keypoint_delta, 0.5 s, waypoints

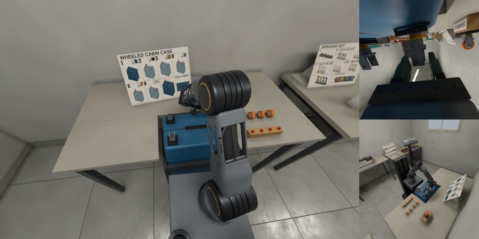R 206 510 478, 92 38 2, -2 1 100, 42. Base. Head -5 52. Camera 609, 0 79 62, 100 0 0

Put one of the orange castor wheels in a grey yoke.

R536448513481524481495524467 B500500500 E500500
